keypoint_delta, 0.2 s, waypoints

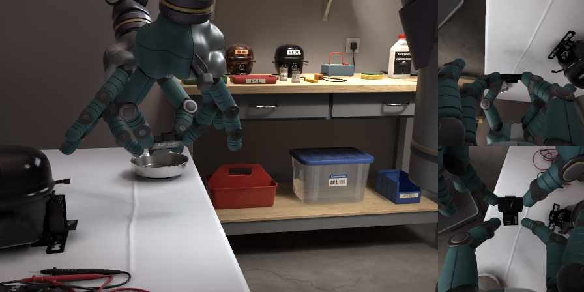R -124 208 930, 23 85 -48, -89 -2 -46, 54, tips 0 -42 232, 37 163 208, 0 40 234, -37 163 208. L -94 180 874, -17 91 38, -91 1 -42, 52, tips 0 42 231, 37 -124 233, 0 -39 234, -37 -124 232. Camera 359, 0 23 97, 100 -1 0

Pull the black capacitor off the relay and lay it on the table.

R502495493506499503499500498t500500500i500502498m500500500r500502498 L500500500514499506487500494t500460484i500500500m500559472r500499500
